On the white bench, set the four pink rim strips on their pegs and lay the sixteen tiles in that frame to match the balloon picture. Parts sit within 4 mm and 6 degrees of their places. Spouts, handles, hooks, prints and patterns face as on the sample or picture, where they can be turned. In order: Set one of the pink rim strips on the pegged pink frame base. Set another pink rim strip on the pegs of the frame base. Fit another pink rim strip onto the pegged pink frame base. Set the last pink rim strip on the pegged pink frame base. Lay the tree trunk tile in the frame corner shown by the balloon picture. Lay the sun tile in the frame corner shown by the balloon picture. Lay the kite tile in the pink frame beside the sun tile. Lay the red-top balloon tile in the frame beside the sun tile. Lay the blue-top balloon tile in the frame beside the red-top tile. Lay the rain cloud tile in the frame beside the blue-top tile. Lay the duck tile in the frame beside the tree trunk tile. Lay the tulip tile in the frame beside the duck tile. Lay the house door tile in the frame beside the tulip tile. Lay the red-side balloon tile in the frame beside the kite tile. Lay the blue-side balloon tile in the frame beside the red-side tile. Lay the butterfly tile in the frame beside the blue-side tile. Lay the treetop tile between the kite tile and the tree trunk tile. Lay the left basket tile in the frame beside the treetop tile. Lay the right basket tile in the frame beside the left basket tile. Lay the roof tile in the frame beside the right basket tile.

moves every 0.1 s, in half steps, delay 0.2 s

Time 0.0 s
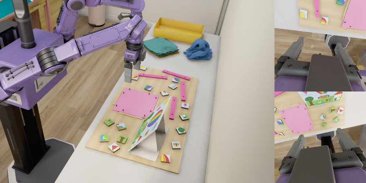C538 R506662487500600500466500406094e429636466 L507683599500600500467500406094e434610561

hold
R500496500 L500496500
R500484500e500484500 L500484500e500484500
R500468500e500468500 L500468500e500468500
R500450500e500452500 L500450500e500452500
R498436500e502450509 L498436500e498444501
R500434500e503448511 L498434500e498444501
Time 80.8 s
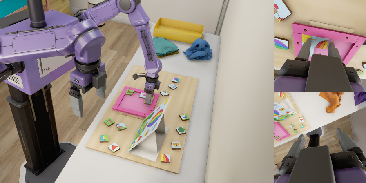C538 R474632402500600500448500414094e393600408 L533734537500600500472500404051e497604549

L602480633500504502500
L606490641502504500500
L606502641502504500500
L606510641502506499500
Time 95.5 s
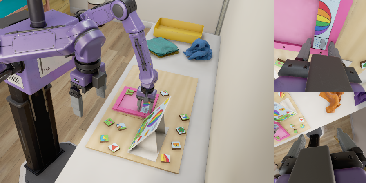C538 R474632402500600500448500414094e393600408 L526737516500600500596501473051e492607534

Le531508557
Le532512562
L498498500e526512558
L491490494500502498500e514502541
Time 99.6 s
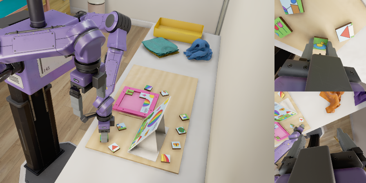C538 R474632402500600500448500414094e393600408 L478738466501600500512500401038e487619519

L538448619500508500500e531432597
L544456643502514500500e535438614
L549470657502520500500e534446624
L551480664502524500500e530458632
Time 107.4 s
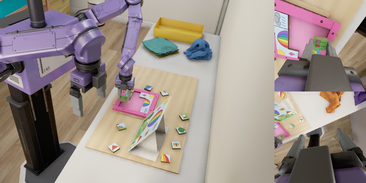C538 R474632403500600500448500414094e393600408 L498731531500600499402500518038e503616589

L503506505500506500500
hold
hold
hold
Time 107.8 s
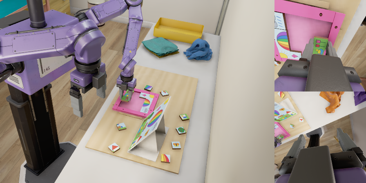C538 R474632402500600500448500414094e393600408 L499734533500600500404500528038e502618592

L500502500
L498504500
L498506500
L500510502
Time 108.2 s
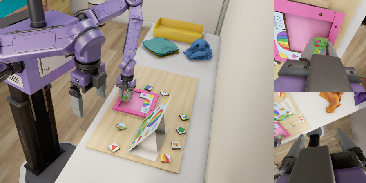C538 R474632403500600500448500414094e393600408 L499734534500600500404500528038e502618592

L500512502
L500514502
L500510502
L498506501
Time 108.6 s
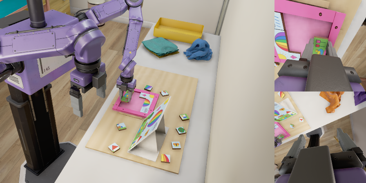C538 R474632403500600500448500414094e393600408 L499735534500600500404500528038e503619592

hold
L500502502
hold
hold
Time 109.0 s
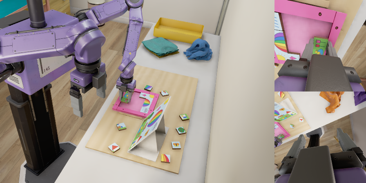C538 R474632402500600500448500414094e393600408 L499736534500600500404500528038e503620591

L500500502500500500513
hold
hold
hold
L500498498
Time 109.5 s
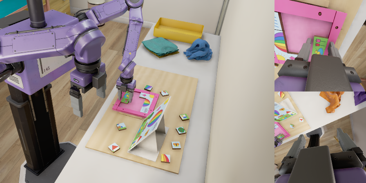C538 R474632402500600500448500414094e393600408 L499737534500600500404500528051e503620591

L507488496
L520476493500504500500
L553464485500512500500e492490508
L587460475500524500500e497498503
L623464463500536500500e507508489
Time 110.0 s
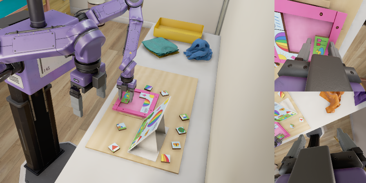C538 R474632402500600500448500414094e393600408 L500735534500600500404500529051e503619592

L645472457502546500500e519522474
L657482451500552500500e527534457
L662490448500554500500e532544446
L662496448498556500500e533550434
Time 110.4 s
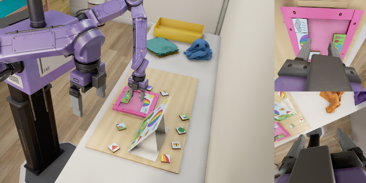C538 R474632403500600500448500414094e393600408 L518729529500600500411500545051e504620591

L664502449498556500500e532558422
L662510448499556498500e532572409
L659518450499554498500e526586397
L646526455500552498500
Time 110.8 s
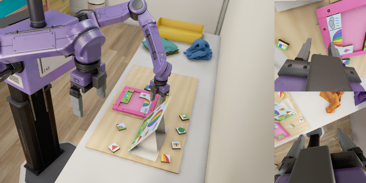C538 R474632403500600500448500414094e393600408 L544728520499600500429499570051e509627580

L628534460500548498500
L597536469499538498500
L565536479499528498500
L536526489499518498500
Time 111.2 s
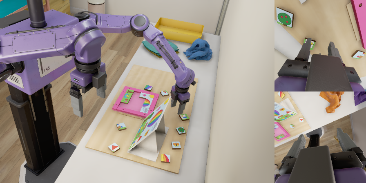C538 R474632402500600500448500414094e393600408 L569731512499600501453499588051e512642562

hold
L507506498
hold
L502502500500500498500
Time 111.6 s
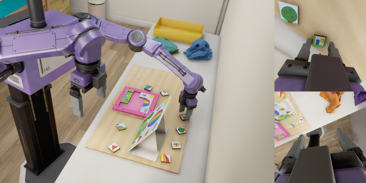C538 R474632402500600500448500414094e393600408 L578736510499600500465500594051e510654550

hold
L500500500
hold
L500500500
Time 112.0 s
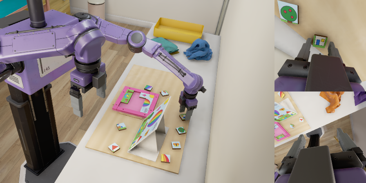C538 R474632402500600500448500414094e393600408 L578736509500600500465500594051e509655549

L500508500
L500512500
L500514500
L502512500
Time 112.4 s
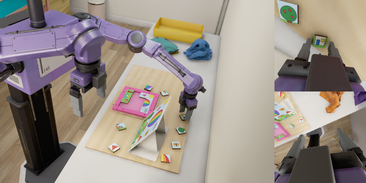C538 R474632403500600500448500414094e393600408 L578737509500600500465500594051e509655549

hold
hold
hold
hold
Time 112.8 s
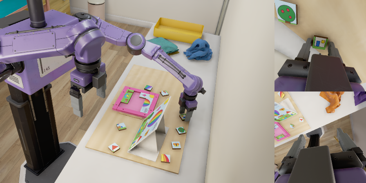C538 R474632402500600500448500414094e393600408 L578739509500600500465500594051e509657548

L498500500500500500476
hold
hold
hold
hold
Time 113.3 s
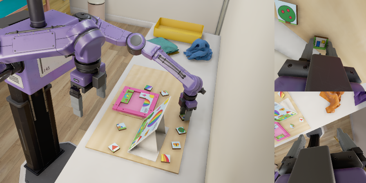C538 R474632402500600500448500414094e393600408 L578739509500600500465500594038e509657548

hold
L496486501
L487472503
L465456508500496500500
L437450513500488500500
L413454517500468500500e512406598
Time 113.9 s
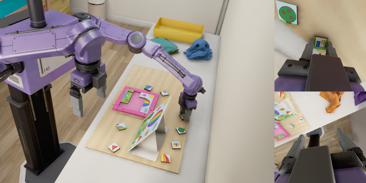C538 R474632402500600500448500414094e393600408 L578737509500600500465500594038e510654550

L398462519500446502500
L394472520500424502500
L392478518500406502500
L392486520501396502500
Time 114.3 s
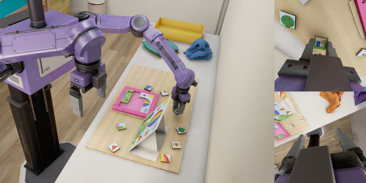C538 R474632403500600500448500414094e393600408 L566730512501600500452500588038e512639565

L390488519501392502500e479430532
L391492522500390502500
L391494522500390502500
L391498522500388502500
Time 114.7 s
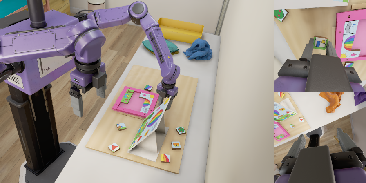C538 R474632402500600500448500414094e393600408 L548727515501600500413501549038e509626573

L392502520501390502500
L392504520501390502500e468430471
L394506520501390502500e465432458
L394510520500390500500e461432443
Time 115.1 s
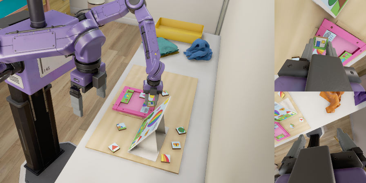C538 R474632403500600500448500414094e393600408 L530726518500600499401500489038e505614574

L396514521500390500500
L396520521500394500500
L402526518500402502500
L420528515500422502500
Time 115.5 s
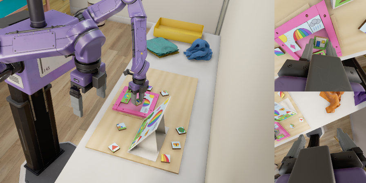C538 R474632403500600500448500414094e393600408 L513728521500600500426500433038e498602565

L444528510500444500500
L469520507500468500500
L486510505
hold
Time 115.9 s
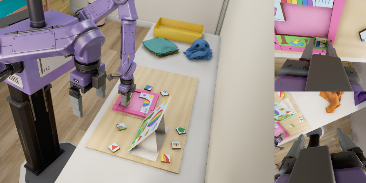C538 R474632402500600500448500414094e393600408 L499732524500600500466500406038e490597548

hold
L500500500
hold
L498502500
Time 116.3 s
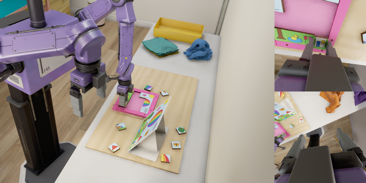C538 R474632403500600500448500414094e393600408 L497733524500600500472500404038e489597544

L498506500
L496508499
L498510500
L498512500
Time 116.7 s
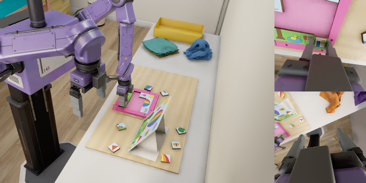C538 R474632402500600500448500414094e393600408 L497734524500600500472500404038e489597544

L498514500
L498512500
L498508501
hold
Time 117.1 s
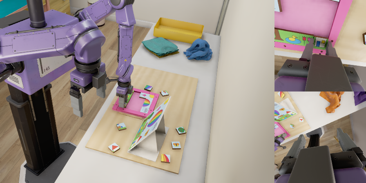C538 R474632402500600500448500414094e393600408 L496736524500600500472500404038e489599541

hold
hold
L500500500500500500513
hold
hold
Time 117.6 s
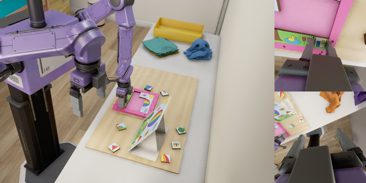C538 R474632403500600500448500414094e393600408 L496737524500600500472500404038e489599540

hold
L500498500
L500486500
L500472500
L500460500
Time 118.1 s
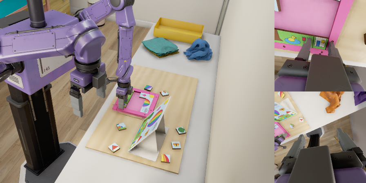C538 R474632402500600500448500414094e393600408 L496737524500600500472500404051e489599540

L500458502
L498470501
hold
hold
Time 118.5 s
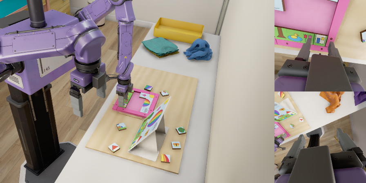C538 R474632402500600500448500414094e393600408 L496731524500600500472500404051e488595545

hold
hold
hold
B500500502
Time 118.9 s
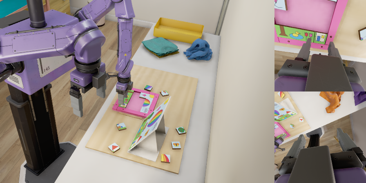C538 R474632402500600500448500414094e393600408 L496729524500600500472500404051e487594547

B500500509
B500500520
R501500502 B500500531
L501500502 B500500540
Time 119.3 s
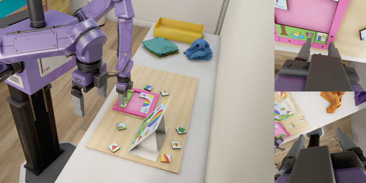C538 R476632404500600500450500414094e394600408 L496729526500600500474500404051e487594548

R503500505 B500500548
L501500502 B500500556
R501500502 B500500564
L500500502 B500500570
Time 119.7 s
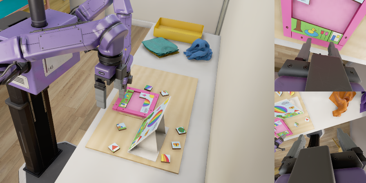C538 R490632415500600500461500408094e407600409 L495729539500600500486500401051e484594558

R501498502 B500500575
R501498502 B500500578
B500500581
B500500582
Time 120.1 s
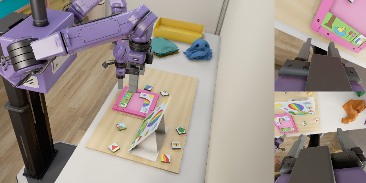C538 R511632438500600500481500402094e430600414 L490729560500600500507500400051e475594576

B500500582
B500500581
B500500578
B500500574
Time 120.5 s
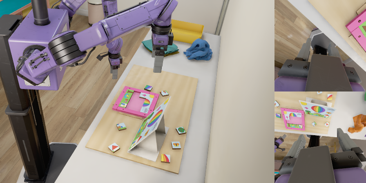C538 R528632469500600500505500400094e455599427 L478729582500600500531500405051e460594594

B500500569
B500500563
B500500555
R499500498 B500500546
